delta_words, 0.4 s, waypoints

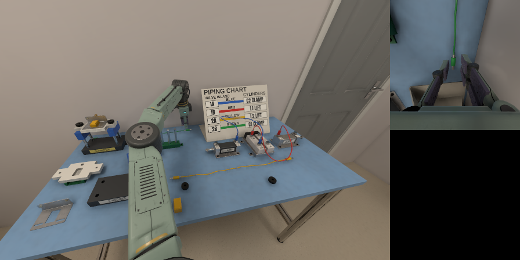R -61 432 694, 5 99 16, -23 -15 96, 26. Base. Camera 488, 0 57 82, 100 0 0

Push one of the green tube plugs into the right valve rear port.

R left 2 down 9 tipaway 1 cw 2 close 8 B500500500
